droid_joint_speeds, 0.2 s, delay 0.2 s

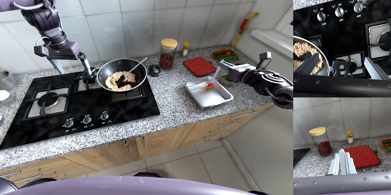R joints 95 82 -114 100 6 6 -89, 649 -349 178, 89 40 -22, 39 -92 -9, 12. L joints 139 43 -135 88 -84 33 123, 514 329 212, 0 0 -100, 0 100 0, 110. Torso joints 748. Base. Camera 130 4 542, 62 3 -79, 5 -100 0

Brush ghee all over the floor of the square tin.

[-0.01, 0.17, 0.03, 0.41, -0.04, -0.25, -0.09, 1.00, 0.01, 0.01, 0.00, 0.02, 0.00, -0.01, 0.01, 0.00, 0.000, 0.000, 0.000, 0.00]
